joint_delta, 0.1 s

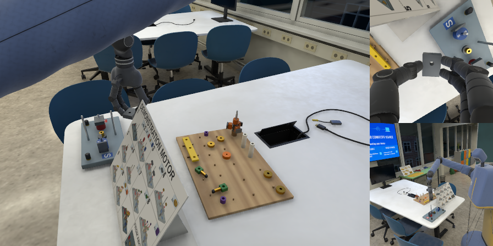R joints 114 33 -116 114 -69 13 68, 699 -131 177, 0 3 -100, -19 98 3, 34, tips 0 -29 176, 15 28 178, -15 28 177. Torso joints 620. Base. Camera 123 -710 650, 71 42 -56, 51 -86 -1

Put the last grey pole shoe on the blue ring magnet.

R500468506536520496419485t500517495i500486496m500486496 B500500500
